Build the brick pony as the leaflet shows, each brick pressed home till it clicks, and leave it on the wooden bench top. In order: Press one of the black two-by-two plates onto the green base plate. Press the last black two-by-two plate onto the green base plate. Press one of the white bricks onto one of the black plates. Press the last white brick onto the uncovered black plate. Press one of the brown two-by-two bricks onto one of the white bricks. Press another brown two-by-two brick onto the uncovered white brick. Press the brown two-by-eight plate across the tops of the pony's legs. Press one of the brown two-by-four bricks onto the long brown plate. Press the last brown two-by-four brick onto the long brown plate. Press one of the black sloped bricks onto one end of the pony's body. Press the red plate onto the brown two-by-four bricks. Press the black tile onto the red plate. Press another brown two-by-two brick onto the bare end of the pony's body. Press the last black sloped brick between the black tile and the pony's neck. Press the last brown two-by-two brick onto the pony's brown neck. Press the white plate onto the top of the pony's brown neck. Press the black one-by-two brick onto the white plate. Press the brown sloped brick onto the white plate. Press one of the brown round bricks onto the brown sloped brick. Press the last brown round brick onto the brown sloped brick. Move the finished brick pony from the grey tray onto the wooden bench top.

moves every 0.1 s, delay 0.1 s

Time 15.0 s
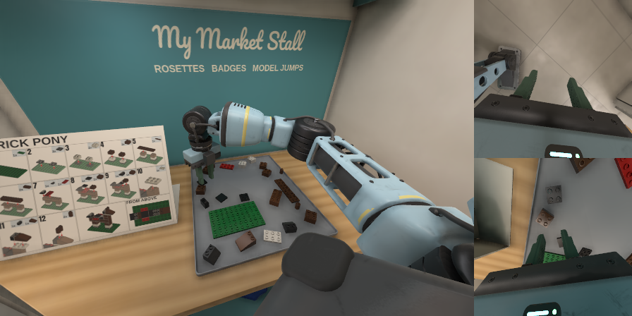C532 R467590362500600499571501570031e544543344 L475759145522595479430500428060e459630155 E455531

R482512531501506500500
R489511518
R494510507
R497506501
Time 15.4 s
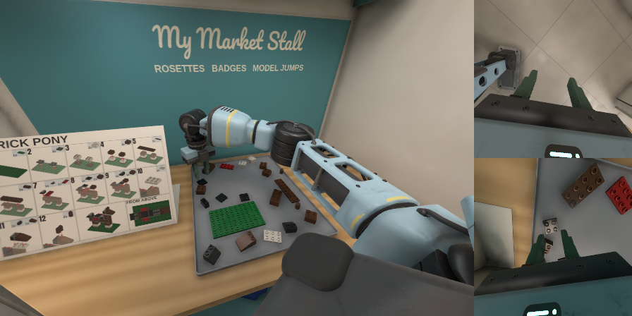C532 R461595373500600499576500565031e532545342 L475759145522595479430500429060e459630155 E455531

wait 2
R500500500
hold
R500500500
hold
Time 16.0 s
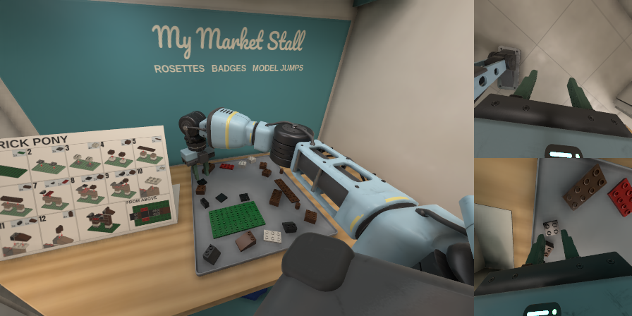C532 R461596373500600500576500565031e531546342 L475759145522595479430500428060e459630155 E455531

hold
R498508501500501500500
R496516502
R497516502
R499510501
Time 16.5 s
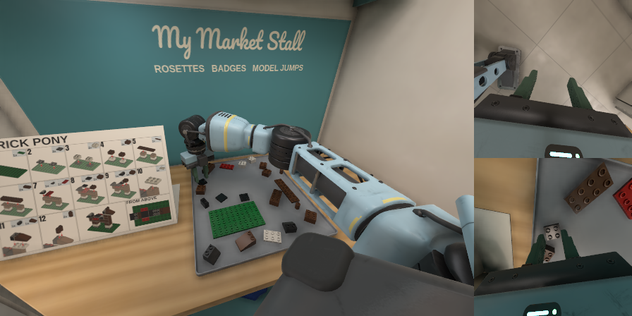C532 R460600374500600500577500564031e530547342 L475759145522595479430500428060e459630155 E455531

hold
R500501500
R500500500500500500495
hold
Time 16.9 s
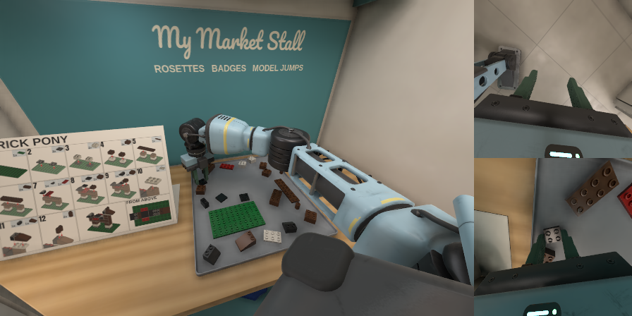C532 R460602374500600500577500564031e530548342 L475759145522595479430500428060e459630155 E455531

hold
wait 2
R500502500
R500504500
hold
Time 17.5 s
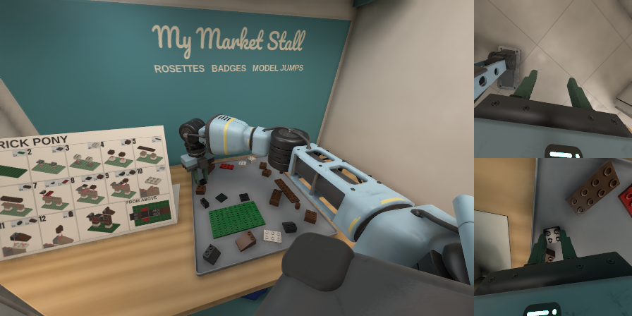C532 R460603374500600500577500564026e530549342 L475759145522595479430500428060e459630155 E455531

R500502500500500500473
hold
hold
hold
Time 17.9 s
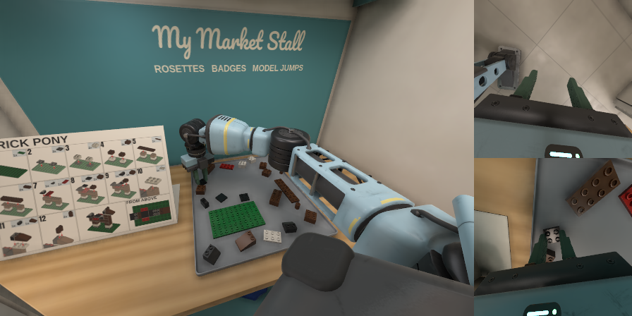C532 R459602374500600500577500564024e530549342 L475759145522595479430500428060e459630155 E455531

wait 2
R500493500
R501482498
R506470488500503500500e511483503
R513468475500506500500
R519481463500509500500
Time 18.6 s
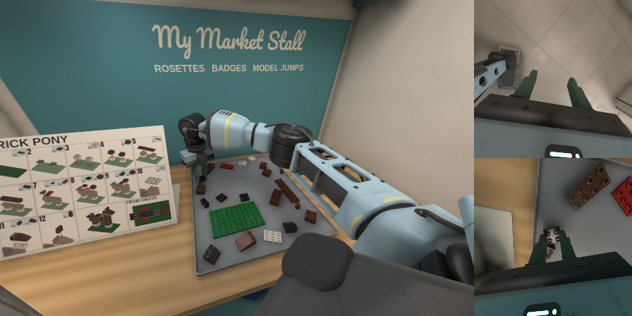C532 R461596372500600500578500563024e532545342 L475759145522595479430500428060e459630154 E455531

R524497454500511500500
R527506448499513500500
R528507445499513501500
R527507446499513501500e530501500
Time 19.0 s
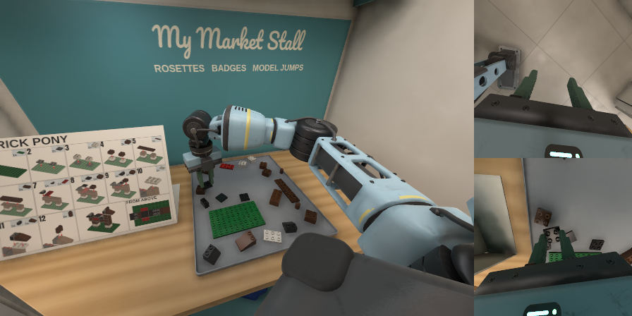C532 R471592353500600501587500550024e547543344 L475759145522595479430500429060e459630154 E455531

R525507450499512500500e524500499
R521507459499510500500e517501499
R516508468499508500500
R510510480499505500500
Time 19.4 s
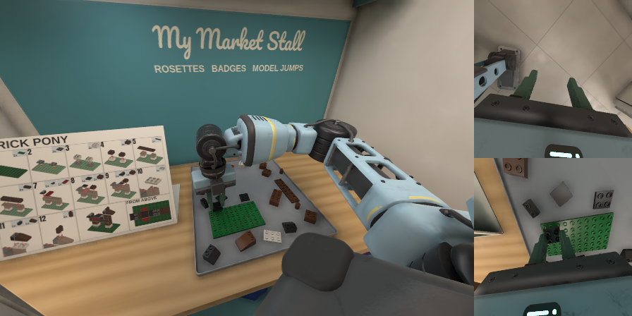C532 R481595333499600501594501535024e558544345 L475759145522595479430500429060e459630155 E455531

R504510491
R501507497
hold
hold
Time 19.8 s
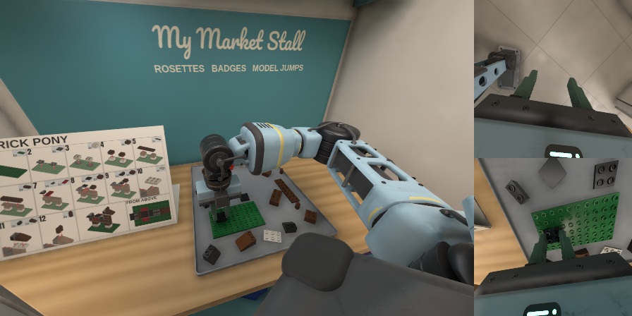C532 R484598327499600500595501530024e560545344 L475759145522595479430500428060e459630155 E455531

hold
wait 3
R499503500
R499505500
R499506500
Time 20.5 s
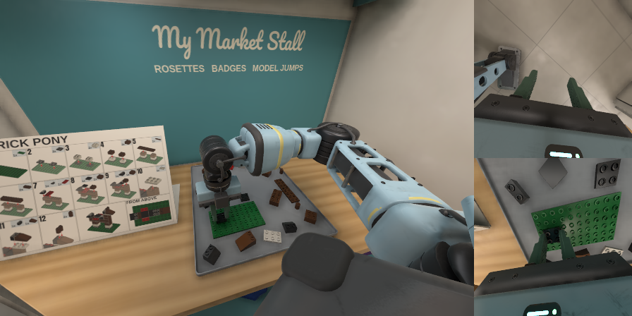C532 R484599327499600500595501530024e560546344 L475759145522595479430500428060e459630155 E455531

R500506500
R501507500
R501510500499500499500
R502514500
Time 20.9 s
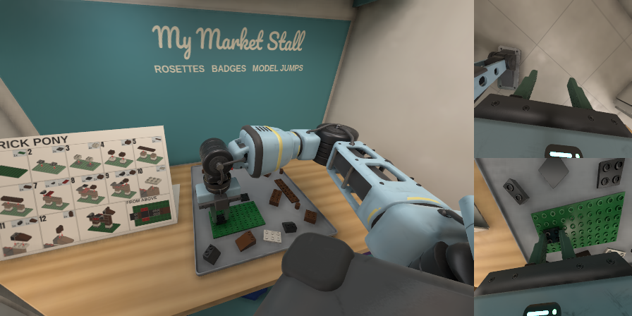C532 R484600327499600500595501530025e560547345 L475759145522595479430500429060e459630155 E455531

R502517500
hold
hold
R502511500
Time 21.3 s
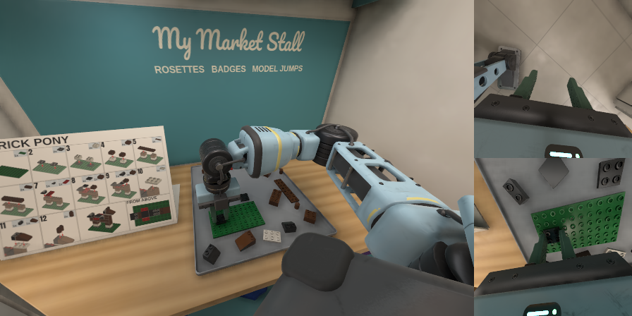C532 R484601328499600500595501530025e559547345 L475759145522595479430500429060e459630156 E455531

R501505500500500500500
R501499500
R500494500
R500493500
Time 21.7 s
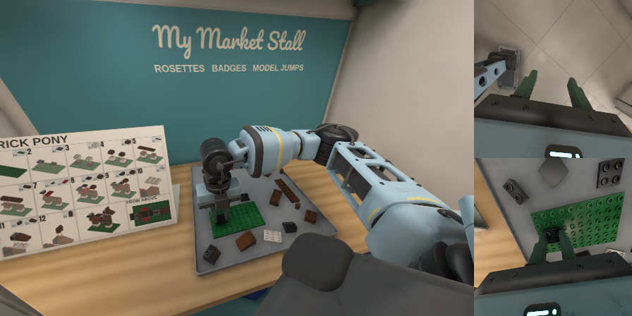C532 R484600327499600500595501530024e560547344 L475759145522595479430500428060e459630155 E455531

R500496500
hold
hold
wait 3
R500503500
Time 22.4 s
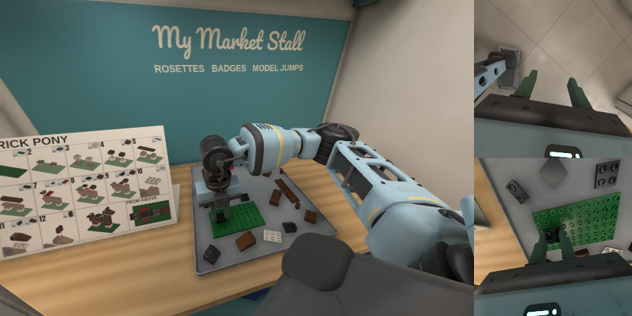C532 R484598327499600500595501530024e560546344 L475759145522595479430500429060e459630155 E455531

R500505500
R500506500
R500505500
R500507500
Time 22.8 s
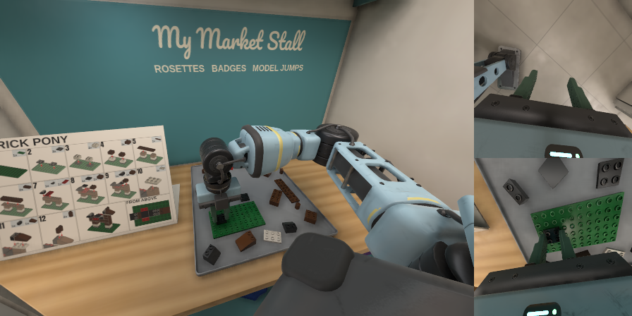C532 R484600327499600500595501530024e560547344 L475759145522595479430500428060e459630155 E455531

R501509500499500499500
R501512500
R502514500
hold
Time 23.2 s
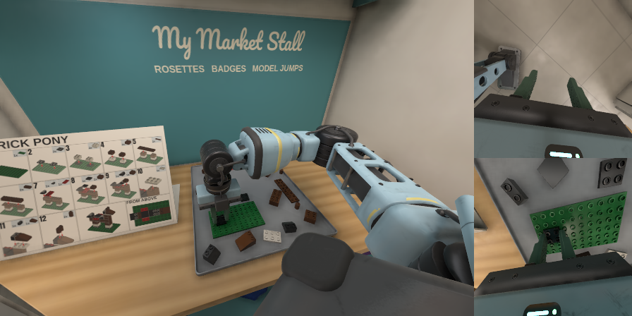C532 R484602328499600500595501530025e559548345 L475759145522595479430500429060e459630155 E455531

hold
hold
R501507500e499498500
R500502500500500499511
R500500500
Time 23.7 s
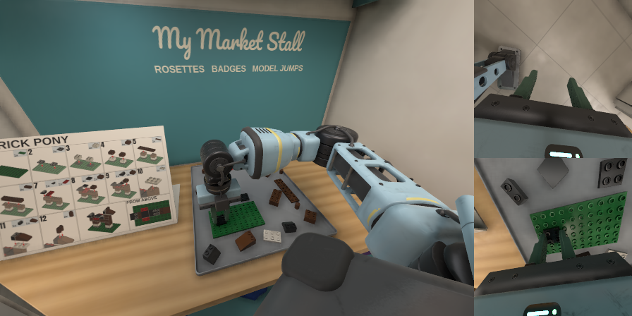C532 R484601328499600500595501530024e560547345 L475759145522595479430500429060e459630155 E455531

hold
R500499500500500500500
hold
R500500500
hold
